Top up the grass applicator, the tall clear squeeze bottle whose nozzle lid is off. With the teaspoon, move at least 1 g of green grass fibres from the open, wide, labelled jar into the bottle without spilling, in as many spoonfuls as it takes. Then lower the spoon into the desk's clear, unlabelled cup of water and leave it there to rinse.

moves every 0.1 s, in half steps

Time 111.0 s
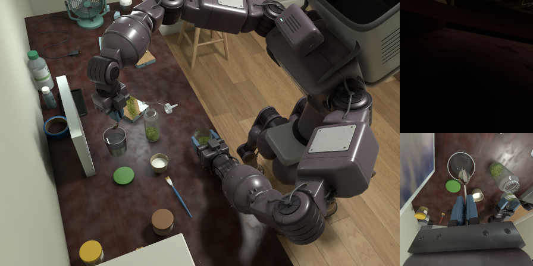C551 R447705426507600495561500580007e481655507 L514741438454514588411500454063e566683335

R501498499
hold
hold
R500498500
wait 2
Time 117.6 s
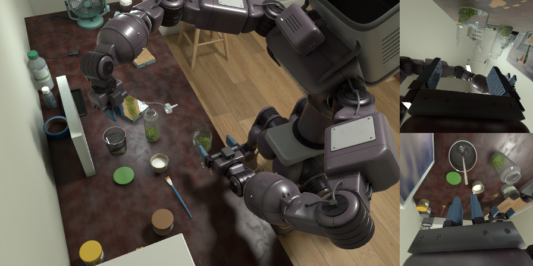C551 R447700423515598488561500580019e481655505 L523728420454514588411500454094e584665326

done
